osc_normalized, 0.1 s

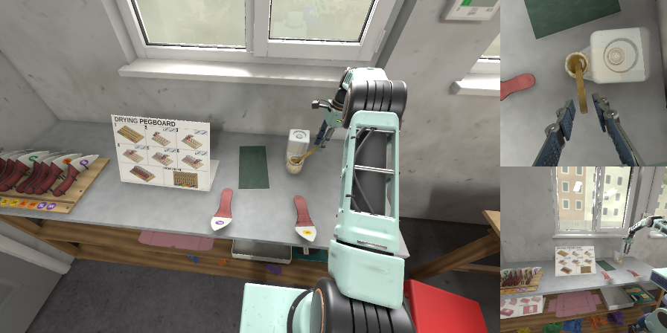R 674 -86 166, -4 15 -99, 99 10 -3, 36. Base. Head 6 49. Camera -2 143 762, 66 7 -75, 10 -99 0

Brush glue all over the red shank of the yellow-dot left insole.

[0.001, 0.008, -0.024, 0.000, 0.000, 0.000, 0.48, 0.000, 0.000, 0.000, 0.000, 0.000]
